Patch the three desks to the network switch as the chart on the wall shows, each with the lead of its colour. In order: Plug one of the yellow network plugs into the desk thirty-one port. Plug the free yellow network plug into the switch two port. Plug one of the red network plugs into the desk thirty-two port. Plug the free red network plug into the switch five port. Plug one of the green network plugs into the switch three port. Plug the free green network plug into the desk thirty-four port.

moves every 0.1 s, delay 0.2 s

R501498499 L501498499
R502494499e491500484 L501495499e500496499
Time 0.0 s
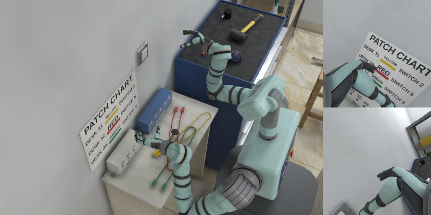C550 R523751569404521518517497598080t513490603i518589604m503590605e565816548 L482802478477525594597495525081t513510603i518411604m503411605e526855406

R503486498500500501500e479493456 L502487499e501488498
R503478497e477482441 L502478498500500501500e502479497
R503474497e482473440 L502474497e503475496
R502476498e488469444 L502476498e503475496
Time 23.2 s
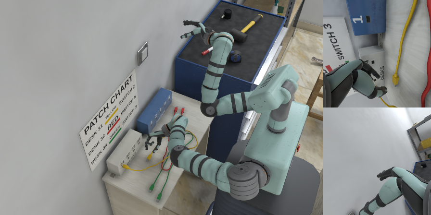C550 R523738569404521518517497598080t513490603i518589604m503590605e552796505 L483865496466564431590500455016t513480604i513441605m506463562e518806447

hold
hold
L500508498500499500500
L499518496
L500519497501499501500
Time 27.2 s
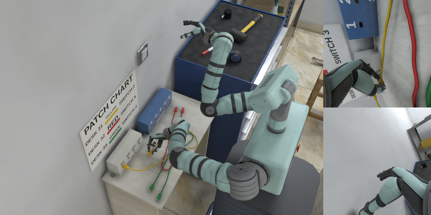C550 R523738569404521517517497598080t513490603i518589604m503590605e552796505 L484867498456565438581500441004t513473604i513450605m506463554e515805444

L516493515500518499500
L516495516500518499500
L515497516500518499500e498490502
L515497516501518499500e498489503
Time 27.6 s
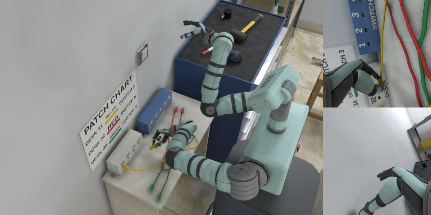C550 R523738569404521518517497598080t513490603i518589604m503590605e552796505 L490864505440565453561499421004t513473604i513450605m506463554e512801443

L516497516501518499500e497490502
L515497516500518499500
L515497516500518499500
L515497516501519499500
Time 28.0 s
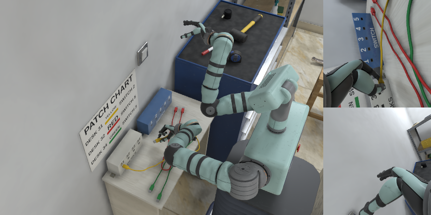C550 R523738569404521518517497598080t513490603i518589604m503590605e552796505 L496864514430566471537499407004t513473604i513450605m506463554e511797444

L515497515501519499500
L514497515500518499500
L514497515500518500500e500489504
L515497516500518499500e500488504
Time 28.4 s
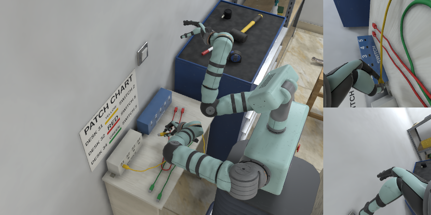C550 R523738569404521518517497598080t513490603i518589604m503590605e552796505 L503863522426567492509499400004t513473604i513450605m506463554e510793445

L514497516500519499500e500490504
L512498516501519499500e500492503
L509498517501518499500
L506499517500518499500
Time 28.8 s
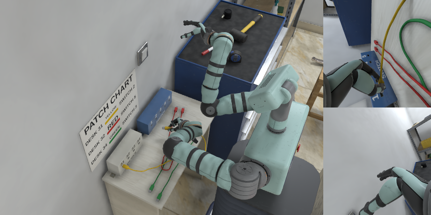C550 R523738569404521518517497598080t513490603i518589604m503590605e552796505 L509863530427567514481499402004t513473604i513450605m506463554e510789446

L498502514500517499500
L489503509501514499500
L483503506501511499500
L481503505500507499500
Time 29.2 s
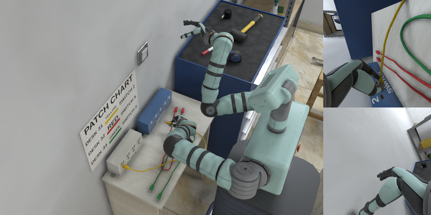C550 R523738569404521518517497598080t513490603i518589604m503590605e552796505 L508864537433568532457500410004t513473604i513450605m506463554e510788447

L484501504500503500500
L490498504
L496498502
L500498500
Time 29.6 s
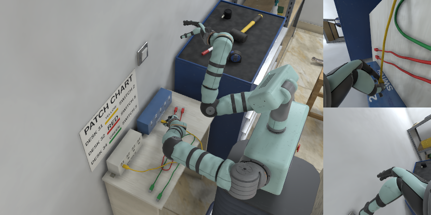C550 R523738569404521518517497598080t513490603i518589604m503590605e552796505 L501865540436568536451500413004t513473604i513450605m506463554e510789446

hold
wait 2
L498499501503501501500
L496499502505501501500
L496498501503500501500
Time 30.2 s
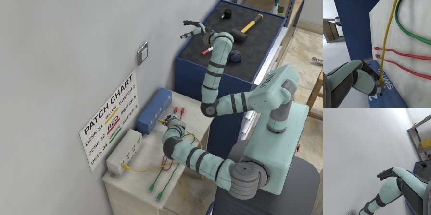C550 R523738569404521518517497598080t513490603i518589604m503590605e552796505 L500865541436567537450501413004t513473604i513450605m506463554e510791446

L497498500
L497498501
L497498501
L498498501
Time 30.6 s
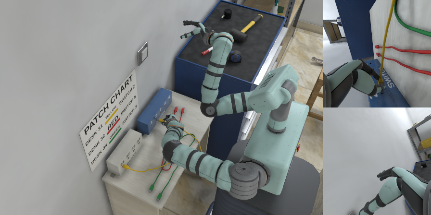C550 R523738569404521518517497598080t513490603i518589604m503590605e552796505 L498865541435565539451503413004t513473604i513450605m506463554e510793445

L497498501
L497498501
L497498501
hold
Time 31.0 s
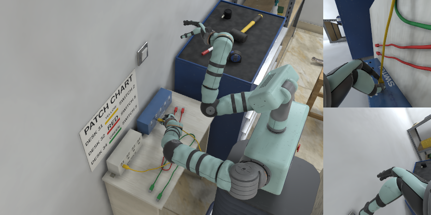C550 R523738569404521518517497598080t513490603i518589604m503590605e552796505 L497865542435565539450503413004t513473604i513450605m506463554e511793445

L498499500
hold
hold
hold
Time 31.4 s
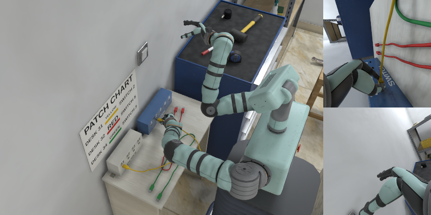C550 R523738569404521518517497598080t513490603i518589604m503590605e552796505 L497865542435566539450503413004t514473604i513450605m506463554e511793445

L497498500t501481493i504519492
Lt502471485i506529483
L496498500t503468483i507531481
L496498501t503467482i507532480
L495498501t503468483m500499499
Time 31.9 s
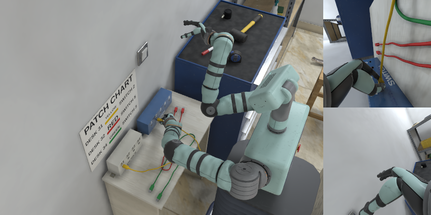C550 R523738569404521518517497598080t513490603i518589604m503590605e552796505 L496865542435565539450503413002t514471604i513451605m506463554e511793445

L494499501
L492499501
L491499502
L490499502
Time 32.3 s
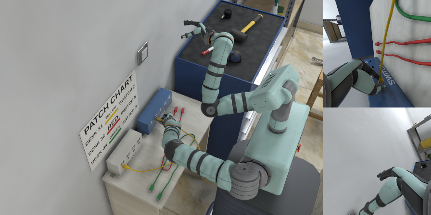C550 R524738568404521518517497598080t513490603i518589604m503590605e552796505 L496865543436566539450503413002t515471604i514451605m506462553e511794446

L490499502
L493499501
hold
hold
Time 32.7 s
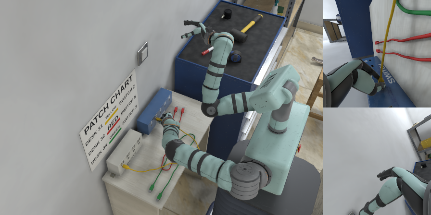C550 R524738568404521518517497598080t513490603i518589604m503590605e552796505 L495865543436566539450503414002t515471604i514451605m506462553e512794446

hold
L497499500
L500498499
L503498499
L505498498
hold
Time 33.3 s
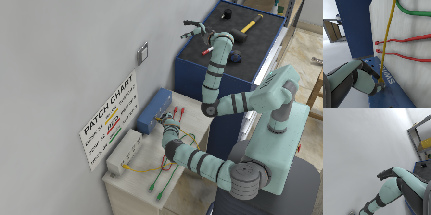C550 R523738569404521518517497598080t513490603i518589604m503590605e552796505 L495865543435565539450503413003t514471604i514451605m506462553e511794446

L504498499
hold
hold
hold
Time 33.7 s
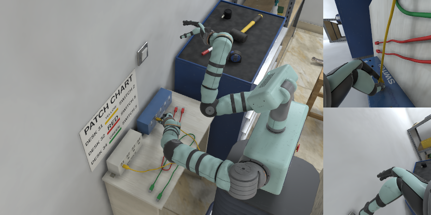C550 R523738569404521517517497598080t513490603i518589604m503590605e552795505 L495865543435565539451503413003t513471604i513451605m506462553e511794446

Ri499500500m500494500
Ri497500500m500472495
Ri496500500m501453477
Ri496500500m502457464
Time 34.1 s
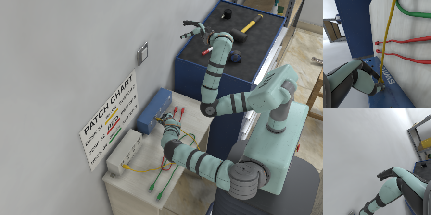C550 R523738569404521518517497598080t513490603i517589604m503579605e552795505 L495865543435565539451503413003t513471604i513451605m506462553e511794446

Rm503477467
hold
Rm500498493
Rm500499495
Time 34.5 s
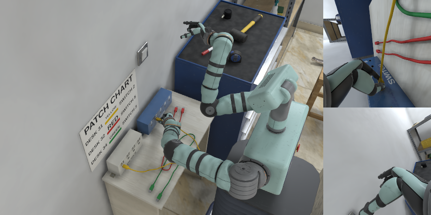C550 R523738569404521518517497598060t513489603i513588604m505537567e552795505 L495865543435565539451503413003t513471604i513451605m506462553e511794446

L501498499500500500500
hold
hold
L502498499
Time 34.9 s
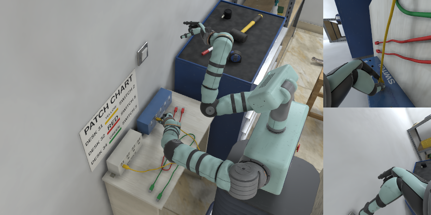C550 R523738569404521518517497598060t513489603i513588604m505536563e552795505 L495865543435565539451503413003t513471604i513451605m506462553e511794446

L501498499
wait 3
Lt503469484i507531481
L502498499t501484494i503516493
L503498499t500501500i501500500
L504497499i500499500
Lt500501500i499499500
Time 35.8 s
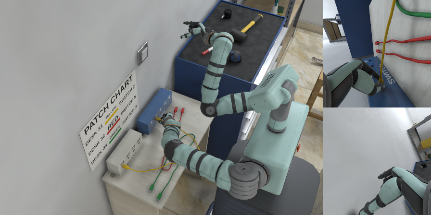C550 R523738569404521518517497598060t513489603i513588604m505536562e552795505 L495865543435565539451503413004t513472604i514450605m506462553e511794446

Lt500501500i499498500
Lt500502500i499497500
Lt500506500i499493500m500500503
Lt500506500m500501506
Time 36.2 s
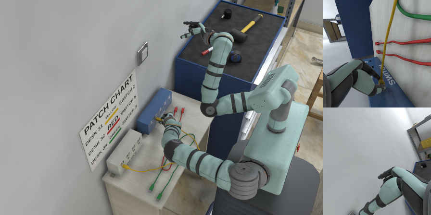C550 R523738569404521518517497598060t513489603i513588604m505536562e552795505 L496865543435565539451503413009t513475604i513447605m506462553e511793446

Lt500504500i500496500m500503505
Lt500501500m500501505
Lm499499503
Lm499499503
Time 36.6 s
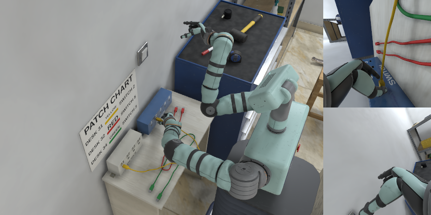C550 R523738569404521518517497598060t513489603i513588604m505536562e552796505 L496865543435565539451503413015t513481604i513441605m506464559e511793446

L503493497
L506484495
L508475489m500500501
L507467480
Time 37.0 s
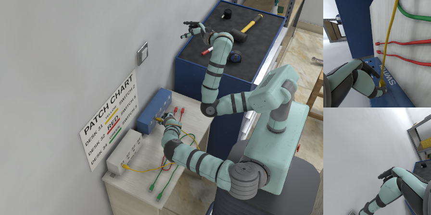C550 R523738569404521518517497598060t513489603i513588604m505536562e552796505 L497862542435565539451503413016t513480604i513441605m505463561e510790445

L501468470
L494475461e479474467
L489480455e480478461
L486482454e483482459
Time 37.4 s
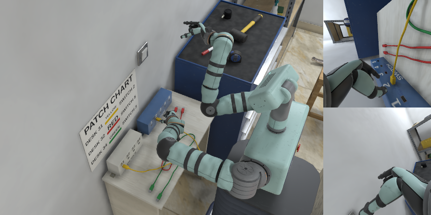C550 R523738569404521517517497598060t513489603i513588604m505536562e552796505 L498850532435565539451503413016t513480604i513441605m505463562e501778434

L486483454
L486483454
L486483454
L486483454
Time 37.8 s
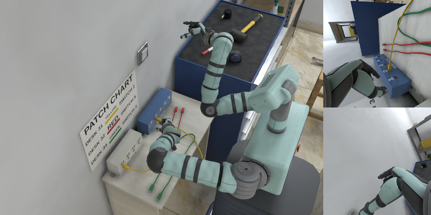C550 R523738568404521517517497598060t513489603i513588604m505536562e552796505 L492842512435565539451503413016t513480604i513441605m505463562e494770414

L486484454
L486484455e504484456
L486484455
L487483454
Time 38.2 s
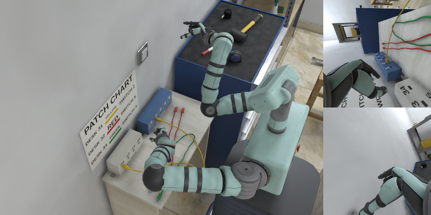C550 R523738568404521517517497598060t513489603i513588604m505536562e553795505 L486836492435565539451503413016t513480604i513441605m505463562e494763393

L487484454
L486483455
L486484457
L488485460
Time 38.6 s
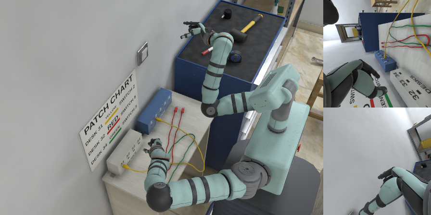C550 R523738568404521517517497598060t513489603i513588604m505536562e553796505 L478827469435565539451503413016t513480604i513441605m505463562e500758372

L490487466
L492489472
L493491478
L495493484
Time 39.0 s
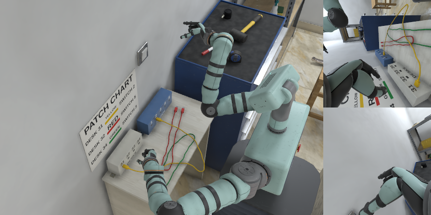C550 R523738568404521518517497598060t513489603i513588604m505536562e553796505 L474823455435565539451503413016t513480604i513441605m505463562e509755358

L497495490
hold
hold
hold
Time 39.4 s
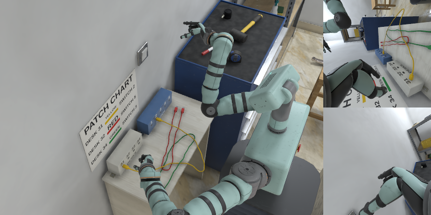C550 R523738568404521518517497598060t513489603i513588604m505536562e553796505 L472820449435565539451503413016t513480604i513441605m505463562e512754354

hold
hold
L503498501
hold
L502498501
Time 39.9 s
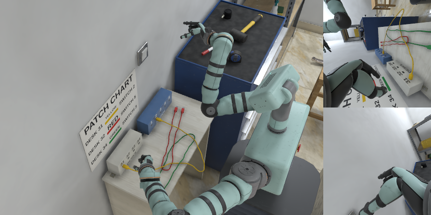C550 R523738568404521518517497598060t513489603i513588604m505536562e553796505 L472821449435565539451503413016t513480604i513441605m505463562e512754354

hold
L501498501
R502498500
R503493498503500500500
R504482494508498500500e498500511
R505468486516496500500e499499523
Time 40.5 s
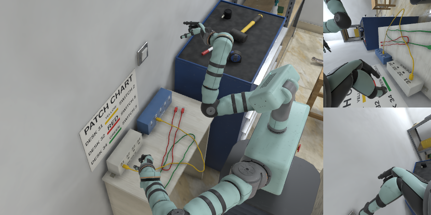C550 R523737568404521518517495598060t513489603i513588604m505536562e553795505 L472820449435565539451503413016t513480604i513441605m505463562e512754354

R506458476524494499500e502498533
R505454464531492496500e505495540
R502459452538491490500e508494546
R495473442544492484500e514493552
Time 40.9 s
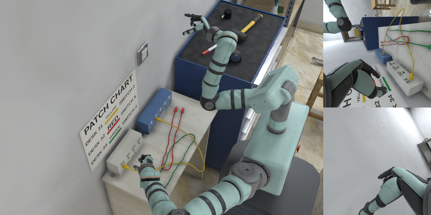C550 R524720557403519517509461592060t513489603i513588604m505536562e553794518 L472820449435565539451503413016t513480604i513441605m505463562e512754354

R487496438548492477500e520493557
R480524443550493469500e526491558
R476552456549496461500e532489557
R477576476547499455500e538487554
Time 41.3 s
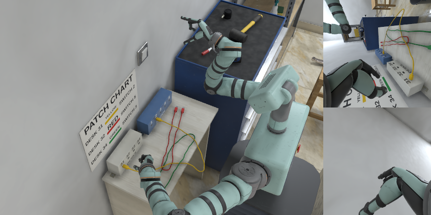C550 R517722529414541532471411535060t513489603i513588604m505536562e561790542 L472820449435565539451503413016t513480604i513441605m505463562e512754354

R486593499542501451500e542487550
R499600520535503450500e543487543
R512595535529505451500e543486536
R523584542523506455500e540485528
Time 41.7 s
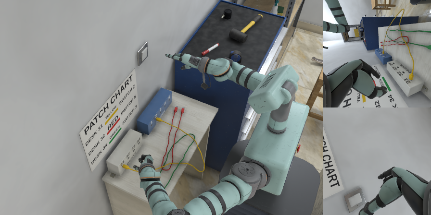C550 R514764532456559568416447490060t513489603i513588604m505536562e579784563 L472821449435565539451503413016t513480604i513441605m505463562e512754354

R530568541516507461500e534487521
R530551534511506469500e526490514
R524532523506504478500e517492508
R514515512503503488500e508496504
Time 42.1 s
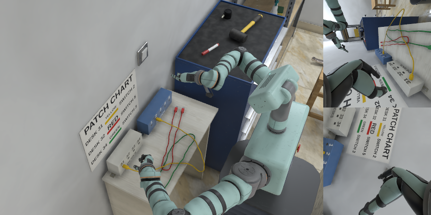C550 R526791548491554583400496492060t513489603i513588604m505536562e595779573 L472820449435565539451503413016t513480604i513441605m505463562e512754354

R505503504
R501499500
hold
hold
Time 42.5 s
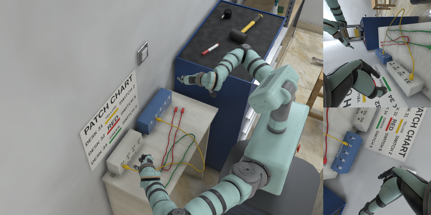C550 R529795552499553585400507494060t513489603i513588604m505536562e597778574 L472820449435565539451503413016t513480604i513441605m505463562e512754354

hold
hold
R502498499
R503497499
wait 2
R501501501i500499500
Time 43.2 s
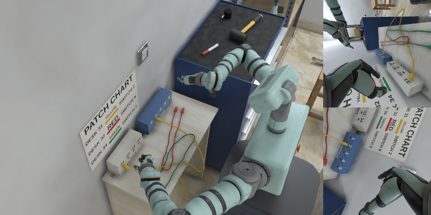C550 R529795552499553585400507494060t513489603i513588604m505536562e597778574 L472820449435565539451503413016t513480604i513441605m505463562e512754354

R500512503499502500500t500506501i500494501
R499524506498504501500t500511501i500489501
R498535508497506502500t500512501i500490500
R498543510497507502500t500512500
